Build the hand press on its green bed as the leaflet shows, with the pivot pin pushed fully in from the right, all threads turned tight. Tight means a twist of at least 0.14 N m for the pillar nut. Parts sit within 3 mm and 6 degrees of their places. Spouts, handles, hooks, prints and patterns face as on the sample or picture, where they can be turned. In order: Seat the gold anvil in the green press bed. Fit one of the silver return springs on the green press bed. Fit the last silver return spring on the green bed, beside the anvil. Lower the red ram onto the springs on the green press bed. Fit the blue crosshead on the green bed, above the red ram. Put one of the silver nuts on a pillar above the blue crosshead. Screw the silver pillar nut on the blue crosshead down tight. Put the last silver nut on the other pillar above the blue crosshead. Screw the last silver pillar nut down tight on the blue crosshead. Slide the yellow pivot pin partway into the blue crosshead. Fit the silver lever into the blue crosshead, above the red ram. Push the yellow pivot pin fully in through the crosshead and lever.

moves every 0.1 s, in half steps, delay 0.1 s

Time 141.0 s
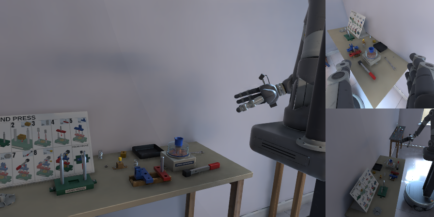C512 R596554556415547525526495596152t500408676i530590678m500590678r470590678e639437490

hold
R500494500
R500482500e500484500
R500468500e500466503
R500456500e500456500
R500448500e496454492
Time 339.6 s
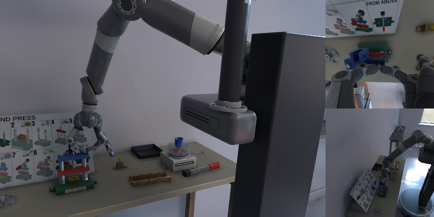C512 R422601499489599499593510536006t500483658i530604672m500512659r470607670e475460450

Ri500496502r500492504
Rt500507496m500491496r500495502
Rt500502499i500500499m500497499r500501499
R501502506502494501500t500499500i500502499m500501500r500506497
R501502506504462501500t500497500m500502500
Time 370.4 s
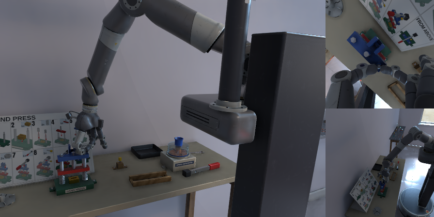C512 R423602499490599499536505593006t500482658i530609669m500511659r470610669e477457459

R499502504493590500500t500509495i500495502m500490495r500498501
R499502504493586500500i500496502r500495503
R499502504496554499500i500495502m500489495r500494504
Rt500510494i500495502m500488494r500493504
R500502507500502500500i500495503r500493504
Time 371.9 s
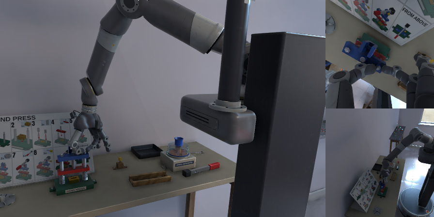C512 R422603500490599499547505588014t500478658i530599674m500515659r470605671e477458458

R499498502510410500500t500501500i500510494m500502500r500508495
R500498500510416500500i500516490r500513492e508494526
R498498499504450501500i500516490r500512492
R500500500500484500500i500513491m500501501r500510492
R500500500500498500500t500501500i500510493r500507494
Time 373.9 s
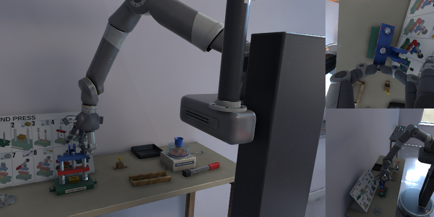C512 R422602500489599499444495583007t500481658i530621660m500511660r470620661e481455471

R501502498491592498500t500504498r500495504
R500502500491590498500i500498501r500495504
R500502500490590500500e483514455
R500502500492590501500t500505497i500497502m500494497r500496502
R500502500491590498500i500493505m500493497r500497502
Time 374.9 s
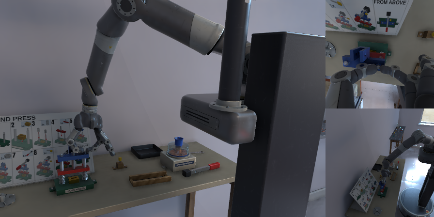C512 R423602499489599499589510545006t500482658i530608669m500511660r470608669e474461450

Ri500495503r500495503
Rt500509495i500495503m500488494r500496502
Rt500505498i500499501m500494497r500499501
Rt500500499i500503498m500499500r500502499
R499502504503478500500t500498500m500502500r500503498
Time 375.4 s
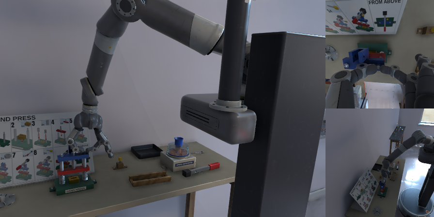C512 R423602499489599499590510542006t500482658i530602673m500511660r470601673e474461449

R498502506507442500500t500497500i500503498m500503500
R499502504509418502500t500496500m500505500
R500502500510408500500t500496500
R498500499510408500500
R498498499510410500500t500498500
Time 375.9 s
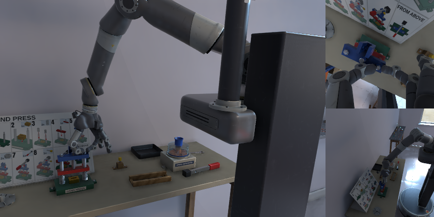C512 R422603500489599499554506584013t500478658i530605671m500515660r470604671e476459456

R499498502509410502500t500501500i500502499m500502500r500503499
R500500500509410502500t500502500i500511493m500502500r500511494
R499500502507432500500t500503500i500514491m500502500r500515490
R498498499503468500500i500514490r500514490
Ri500509493r500510492
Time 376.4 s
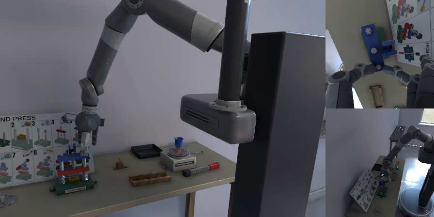C512 R422603500489599500476498597016t500478658i530614666m500517660r470613666e479456466

R500500500i500505496r500506495
Ri500504496r500503497
R502500501r500502498
R502500501500494500500t500504500m500496500r500502498
R502500501504462501500t500505500m500495500
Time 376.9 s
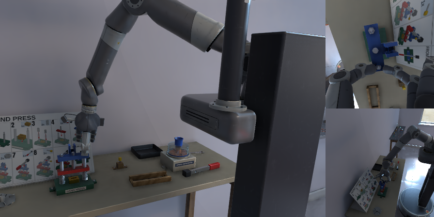C512 R422603500490599499473498596015t500479658i530621660m500518660r470623658e480456466

R500500500507428500500
R499500502510412500500t500499500m500495500
R499500502509414502500t500502499m500496498r500499501
R500500500504448501500t500502498i500502498m500496498r500497503
R500500500500492500500t500504498m500496498r500495504
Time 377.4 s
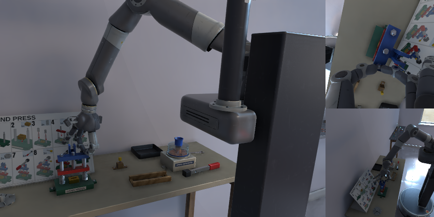C512 R422602500489599499422492562007t500482658i530620661m500512660r470625657e482455473

R500500500496542499500i500501499r500495505
R502502501491582498500r500495504
R501502498490600500500i500501499r500496503
R500502500490602500500t500504498m500496498
R500502500488602499500i500501499r500497502
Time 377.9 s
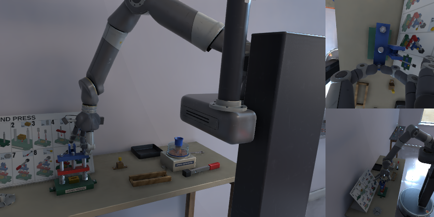C512 R422602499489599499465497594006t500482658i530617663m500512659r470617663e480455467

R500502500488602499500t500505498m500495498r500497502
R499502502491602498500e484516448
R499502502491594498500t500506497m500494497
R499502504494558501500i500503498m500493497r500499501
R499502504497520500500t500507496m500492496r500498501
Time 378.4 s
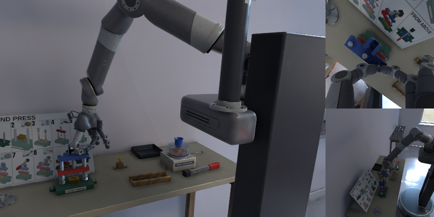C512 R422602499490599499548506588006t500482658i530615665m500512659r470614665e477458457

R499502504500504500500
Rt500508496i500500499m500490496r500498501
hold
Rt500507496i500499500m500492496r500499501
Rt500502499m500497499r500500501
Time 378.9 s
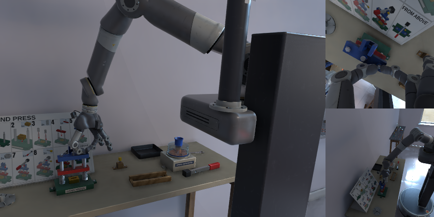C512 R422602499489599499556507583006t500482658i530616664m500511659r470612666e477458456

R499502504501492498500t500499500i500501500m500501500r500501500
R498502506504460501500t500498500m500503500
R499502504507432500500t500496500i500501500m500504500
R500500503504450501500m500504500r500499500
R500502500502482501500
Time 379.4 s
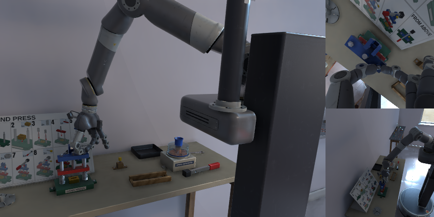C512 R422602500490599499531504595010t500480658i530618663m500513659r470613667e478457459

Rt500498500
hold
R500498500501494498500t500506500i500507494m500497501r500513490
R500498500504462501500m500496501
R500500500507426500500
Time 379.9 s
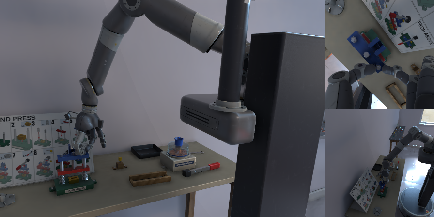C512 R422603500490599499522503598014t500478658i530619662m500516660r470613665e478457461

R500500503510412500500t500499500m500495500
R500500503509416502500t500502498m500495497r500501500
R499500502504448501500i500498501r500497502
R500500500500490500500t500505498i500497502m500496497r500495504
R502502501496542499500i500497502r500495504
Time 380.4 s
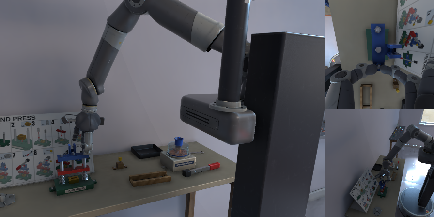C512 R422602500489599499456496590006t500482658i530624658m500511659r470624658e481455469

R502502501491584498500i500496504r500497503e485508459
R502502501488600499500i500496504m500495498r500497503
R502502501490602500500t500505498i500494504r500496503
R502502501490604500500t500506497i500498501m500493497r500496503
R500502503490604497500i500499500r500497502
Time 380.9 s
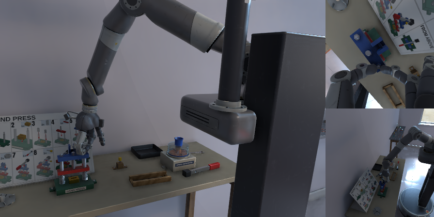C512 R422602499489599499524504597007t500481658i530618663m500512660r470618663e478457460

R500502503490604497500t500507496i500498502m500491495r500498502
R500502503491596498500
R502502501494560501500t500508496i500495503m500491495r500497502
R500502503i500497502m500490495r500499501
Rt500509495i500497502r500499500
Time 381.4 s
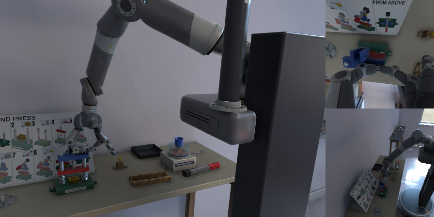C512 R422602499489599499589510545006t500482658i530613666m500511660r470613666e475461450

Ri500498501m500489494r500499501
Rt500507496i500498501m500491495r500499500
Rt500502499i500500499m500497499r500501500
R500502503501494498500t500499500i500502499m500501500
R500502503506460499500t500498500m500502500
R500502503507430500500t500496500m500504500
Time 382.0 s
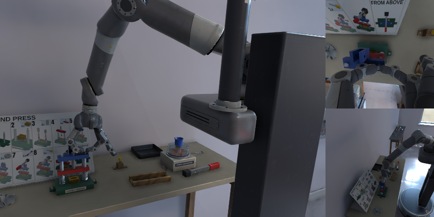C512 R422602499489599499588510547006t500482658i530611667m500511660r470614666e475461450

R502502501504448501500t500496500m500505500
R500500500503482500500t500496500
Rt500497500m500502500
R500500497500500500500t500499500i500501499m500502500r500501499
Rt500502500i500507495r500506495
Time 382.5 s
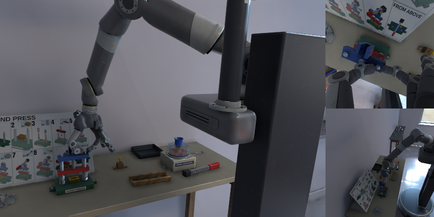C512 R422603499490599500567507574016t500477658i530612667m500516660r470614666e476459454

R500500503500494500500t500506500i500512490m500496500r500511490
R500500500504460501500t500507500
R498500499507424500500r500507494
R500500503510408500500t500499500m500496500
R501500506509412502500t500502499i500501500m500496498r500501500
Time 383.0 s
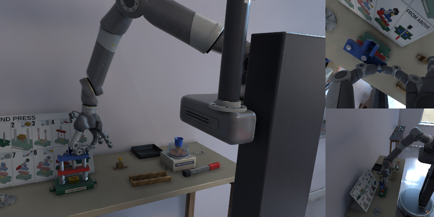C512 R422603499490599499542505591008t500482658i530623658m500513660r470624657e477458458

R500500503504446501500t500502498i500498502r500496503
R500500500500490500500t500504498i500496504m500497498r500495504
R502500501496540499500m500497499r500497503e491508476
R502500501493580500500r500501499
R502502501491598498500t500504498i500501499m500495498
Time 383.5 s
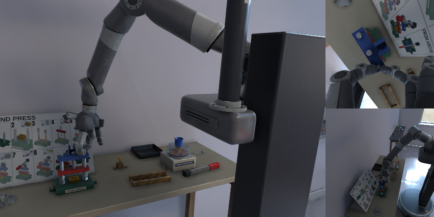C512 R422602499490599499514503599007t500481658i530619662m500511659r470617663e478457461

R502502501490594500500t500505498r500501499
R500502503494558501500i500501499m500493497
hold
Rt500506497i500501499m500492496r500502498
R502502501500500500500
